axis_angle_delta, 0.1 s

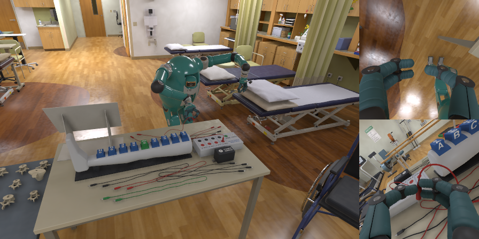R 487 -331 170, 82 -49 -30, -58 -68 -45, 2, tips 0 -11 129, 12 8 130, -12 9 130. L 443 343 196, 0 0 -100, 1 -100 0, 18, tips 0 18 129, 12 -17 131, -12 -17 131. Base. Camera 1408 -1298 912, -65 59 -49, 66 75 2

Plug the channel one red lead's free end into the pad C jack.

right position: 0.9 -5.1 1.8; rotation: -0.90 -0.42 0.12 12.5; gripper: 0.0; thumb: 0.0 1.7 -1.2; index: 0.0 -1.4 -0.8; middle: 0.0 -1.4 -0.8
left position: 0.0 0.0 0.0; gripper: 1.9; thumb: 0.0 0.0 0.0; index: 0.0 0.0 0.0; middle: 0.0 0.0 0.0
